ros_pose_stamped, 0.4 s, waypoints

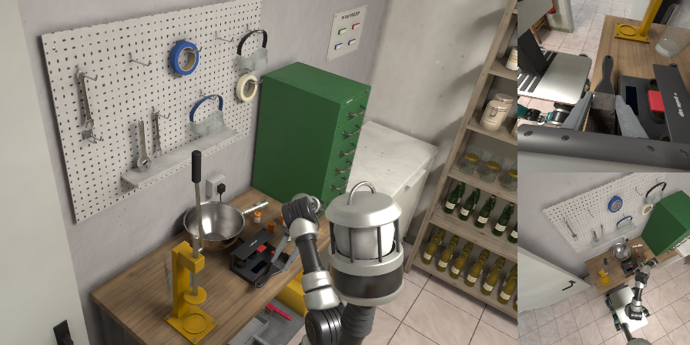R 387 -263 70, -4 73 -69, 100 5 0, 50. Camera -279 794 1319, 51 -66 -55, -75 -66 9
pose: {position: {x: 0.3873, y: -0.2631, z: 0.0695}, orientation: {x: -0.632, y: -0.666, z: -0.273, w: 0.287}}
gripper: {position: 0.0497}

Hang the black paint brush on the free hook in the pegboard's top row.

pose: {position: {x: 0.3874, y: -0.2631, z: 0.1751}, orientation: {x: -0.632, y: -0.666, z: -0.273, w: 0.288}}
gripper: {position: 0.0397}
